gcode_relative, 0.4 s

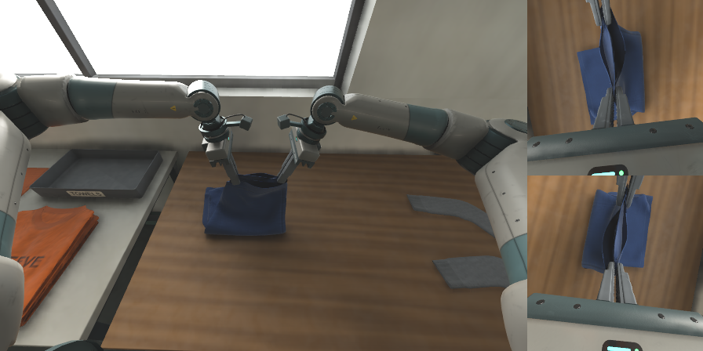R 567 -39 984, -1 34 -94, 100 8 2, 5. L 555 106 985, 0 -18 -98, -100 -7 1, 6. Base. Head 2 46. Camera 142 3 1439, 69 2 -72, 4 -100 0

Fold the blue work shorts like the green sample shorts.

T1 G91 G1 X-0.7 Y0.0 Z0.4 A0.0 B0.0 C0.0 S0.4
T2 G91 G1 X-0.7 Y-0.1 Z0.4 A0.0 B0.0 C0.0 S4.4
M100 (base) -1.8 -0.1 0.0
